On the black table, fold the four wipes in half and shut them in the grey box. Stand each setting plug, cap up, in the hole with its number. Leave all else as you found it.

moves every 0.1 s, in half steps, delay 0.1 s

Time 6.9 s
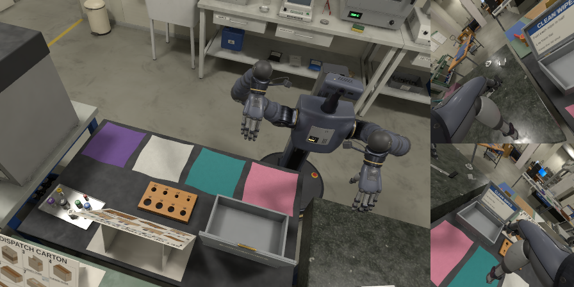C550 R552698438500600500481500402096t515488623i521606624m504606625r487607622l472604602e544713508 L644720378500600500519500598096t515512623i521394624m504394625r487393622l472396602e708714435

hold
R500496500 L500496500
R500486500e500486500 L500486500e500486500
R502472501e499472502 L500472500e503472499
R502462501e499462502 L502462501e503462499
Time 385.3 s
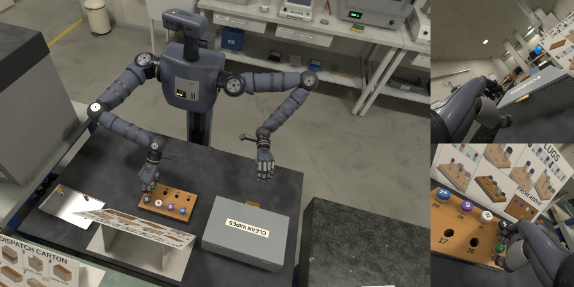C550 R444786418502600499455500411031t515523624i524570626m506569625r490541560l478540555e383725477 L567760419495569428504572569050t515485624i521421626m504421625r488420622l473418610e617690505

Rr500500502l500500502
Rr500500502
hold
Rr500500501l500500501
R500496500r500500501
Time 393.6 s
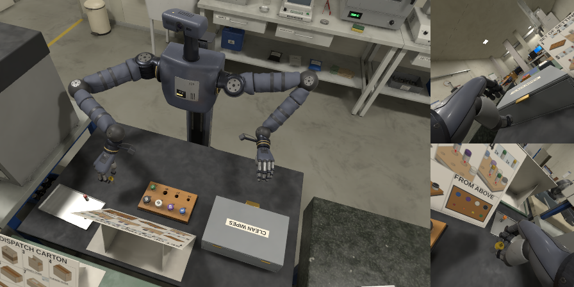C550 R402770419500600500446500416010t515536624i524563625m506559625r490542556l478541551e358714501 L567760419495569428504572569050t515485624i521421626m504421625r488420622l473418610e617690505

R585500497500494500500e536500449
R585500494500494500500e538500451
R583500493500494500500
R583500493500494500500t502526489i497483494m500489495r500501500
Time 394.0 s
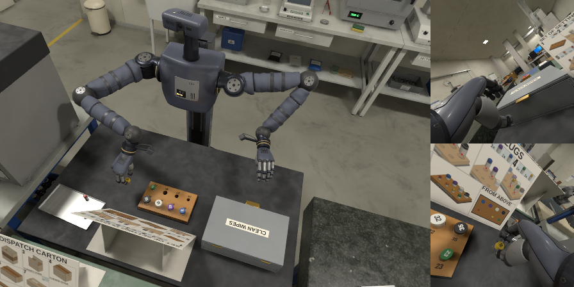C550 R421770418500600500451500413010t515536624i524563625m506559625r490542556l478541551e366714490 L567760419495569428504572569050t515485624i521421626m504421625r488420622l473418610e617689505

R583500493500494500500
R582502495
R580502494500496500500
R576502493
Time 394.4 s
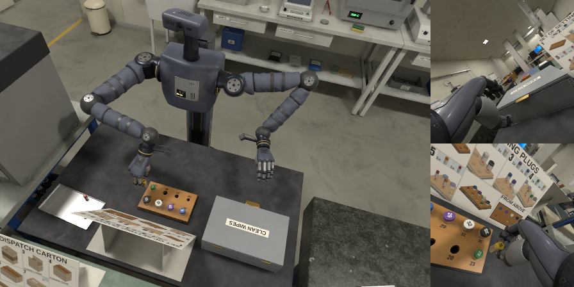C550 R439771417500600500453500412010t515536624i524563625m506559625r490543556l478541551e377715479 L567760419495569428504572569050t515485624i521421626m504421625r488420622l473418610e617690505

R570504495501498498500
R566506494
R554514495
R539528497
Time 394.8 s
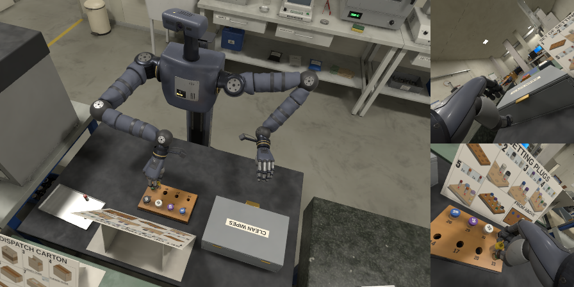C550 R454772416500600500455500411010t515536624i524563625m506559625r490543556l478541551e390717471 L567760419495569428504572569050t515485624i521421626m504421625r488420622l473418610e617690505

R521536500
R507534500
R500524500
R499512502
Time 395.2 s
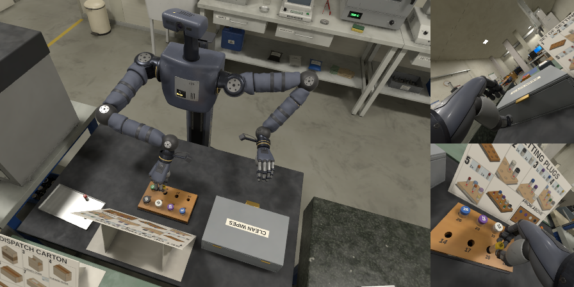C550 R458779415500600500455500411010t515536624i524563625m506559625r490543556l478541551e395720469 L567760419495569428504572569050t515485624i521421626m504421625r488420622l473418610e617689505

hold
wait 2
R498498499
hold
hold
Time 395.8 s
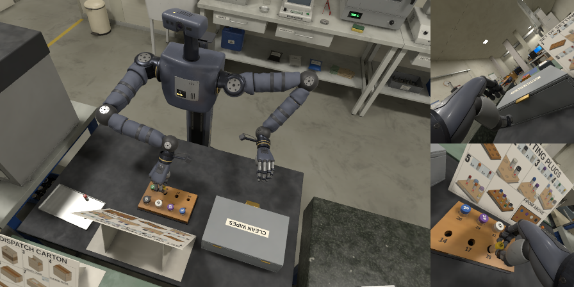C550 R458780415500600500455500411010t515536624i524563625m506559625r490543556l478541551e395721469 L567760419495569428504572569050t515485624i521421626m504421625r488420622l473418610e617689505

hold
R500502500498500499500t502527488i497482493m500488495
R499504497498500496500
R499506497
R500506500
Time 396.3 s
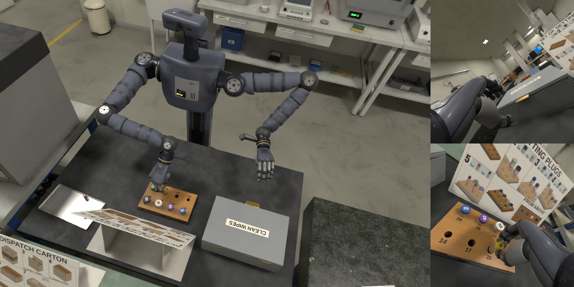C550 R458781415502600499455500411010t515536624i523563625m506559625r490543556l478541551e394722469 L567760419495569428504572569050t515485624i521421626m504421625r488420622l473418610e617689505

R501506503
R502506501
R500508500
R500508500
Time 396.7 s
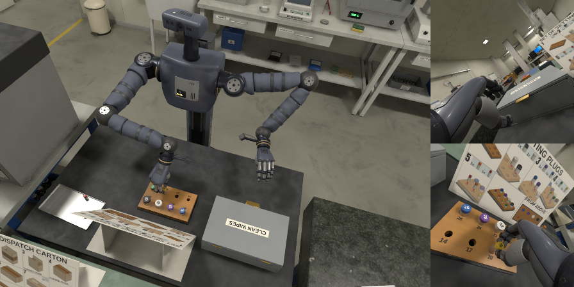C550 R458782415502600499455500411010t515536624i523563625m507559625r490543556l478541551e394722469 L567760419495569428504572569050t515485624i521421626m504421625r488420622l473418610e617689505

hold
R499508502
hold
hold
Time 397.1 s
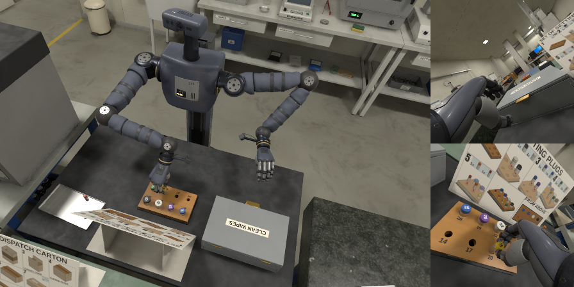C550 R458782415502600499455500411010t514536624i523563625m507559625r490543556l478541551e394722469 L567760419495569428504572569050t515485624i521421626m504421625r488420622l473418610e618689505

R499502502 L500500500
R499498502
R499496502
R501496503
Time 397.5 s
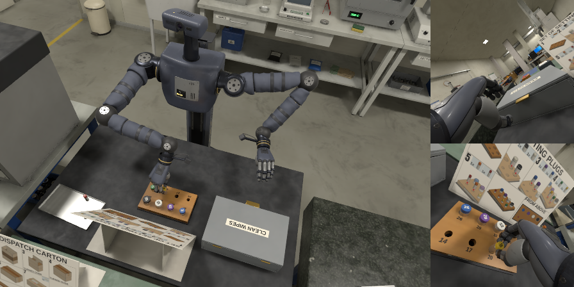C550 R458782415502600499455500411010t514536624i523563625m507559626r490543556l478541551e394722469 L567760419495569428504572569050t515485624i521421626m504421625r488420622l473418610e618689505

hold
R499500502
R499502502
R499504502
R499506502 L498500499
R499508502
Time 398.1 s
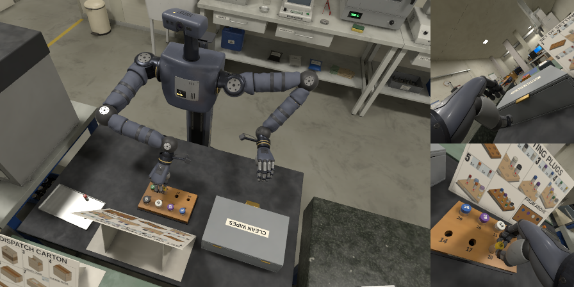C550 R458782415502600499455500411010t514536624i523563625m507559625r490543556l478541551e394722470 L567760419495569428504572569050t515485624i521421626m504421625r488420622l473418610e617689505

hold
R502508501 L502500501
Rt503528488m499487494
hold
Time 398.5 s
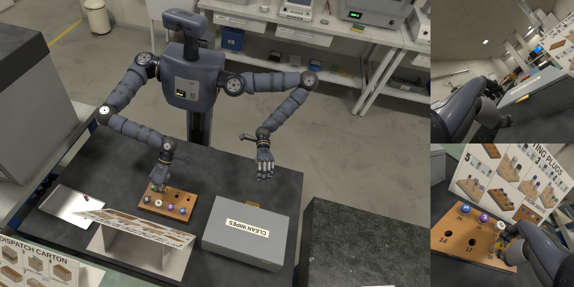C550 R458782415502600499455500411010t514536624i523563625m507559625r490543556l478541551e394722470 L567760419495569428504572569050t515485624i521421626m504421625r488420622l473418610e618689505

hold
R499502502
R499498502
R500494500
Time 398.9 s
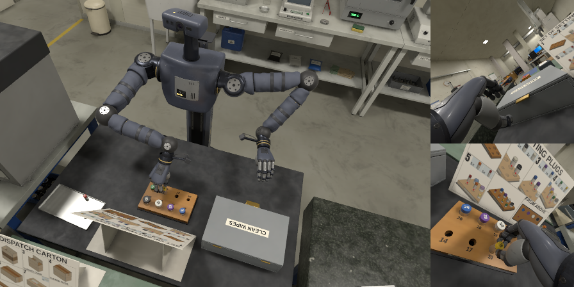C550 R458782415502600499455500411010t514536624i523563625m506559625r490543556l478541551e394722470 L567760419495569428504572569050t515485624i521421626m504421625r488420622l473418610e617689505

R500492500
R500490500
R499492502
L498500499
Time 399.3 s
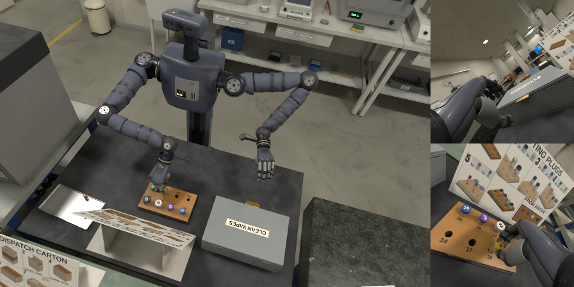C550 R458781415502600499455500411010t514536624i523563625m506559625r490543556l478541551e394722469 L567760419495569428504572569050t515485624i521421626m504421625r488420622l473418610e617689505

L498500499
hold
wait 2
R500502500
R501504498
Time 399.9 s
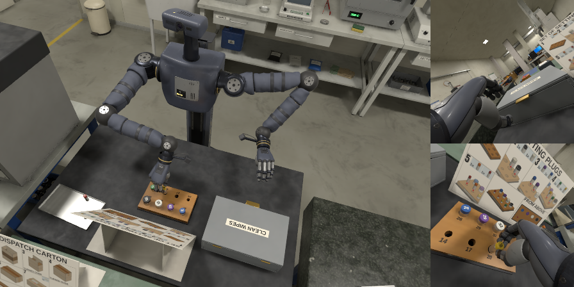C550 R458781415502600499455500411010t514536624i523563625m506559625r490543556l478541551e394722469 L567760419495569428504572569050t515485624i521421626m504421625r488420622l473418610e617690505

R501504498
R500506500
R499506502
R499506502
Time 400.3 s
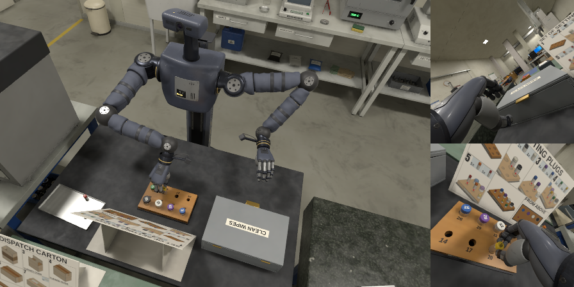C550 R458782415502600499455500411010t514536624i523563625m506559625r490543556l478541551e394722469 L567760419495569428504572569050t515485624i521421626m504421625r488420622l473418610e617690505

R500510500
R500512500
R501514503
R501514503
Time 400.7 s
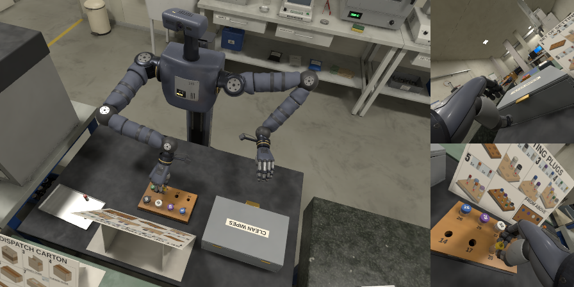C550 R458782415502600499455500411010t514536624i523563625m506559625r490543556l478541551e395722469 L567760420495569428504572569050t515485624i521421626m504421625r488420622l473418610e617690505

R500514500
hold
hold
hold
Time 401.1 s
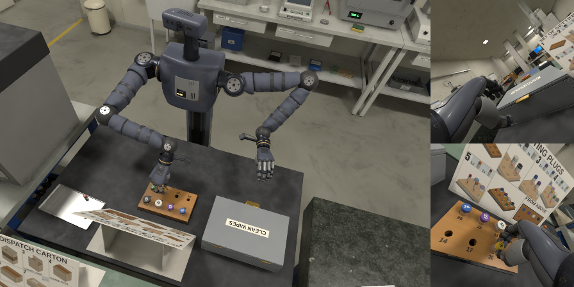C550 R458783415502600498455500411010t514536624i523563625m506558625r490543556l478541551e395723469 L567760420495569428504572569050t515485624i521421626m504421625r488420622l473418610e617690505

R501514503
R501518503
R501522503t504527488i498482493
R501524503
R501526503
R501526503
